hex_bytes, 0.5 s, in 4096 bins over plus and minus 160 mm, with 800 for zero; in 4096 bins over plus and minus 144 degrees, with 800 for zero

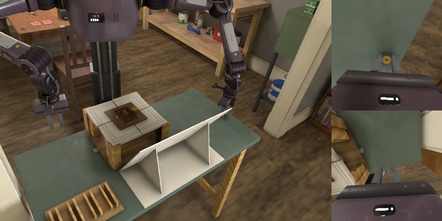R -367 683 723, 0 100 0, -90 0 -43, 23. L 381 832 1044, 0 100 0, 62 0 78, 25. Base. Camera 846, 5 62 78, 100 -8 0

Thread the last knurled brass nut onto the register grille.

800800800800800800C9A856754666800802816DC3800800800
